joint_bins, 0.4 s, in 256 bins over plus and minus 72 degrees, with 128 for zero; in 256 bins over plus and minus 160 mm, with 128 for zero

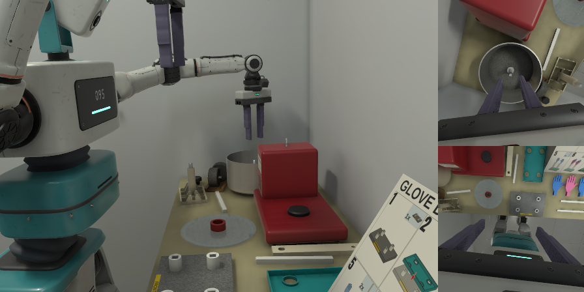R joints 153 0 -103 74 -27 98 -109, 300 56 1285, 0 0 -100, 0 -100 0, 128. L joints 114 67 -118 56 100 -91 -67, 467 606 1007, 0 0 -100, -81 -59 0, 40. Torso joints 384. Base. Camera 476 -790 1281, -10 97 -22, 99 9 -5

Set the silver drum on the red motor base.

128 128 128 128 128 128 128 255 124 129 120 127 133 138 125 80 127 128 128 128
